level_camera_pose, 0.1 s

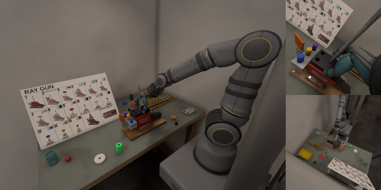R -24 381 598, -21 97 -14, -59 -1 81, 46, tips 13 7 105, 20 66 105, 6 66 105. Base. Camera 507, -1 45 89, 100 3 0
R494595399479597486441499581046t500500500i500500500m500500500 B500500500

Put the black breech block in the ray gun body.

R494595399480597485440500580031t502529495i499486498m499487496
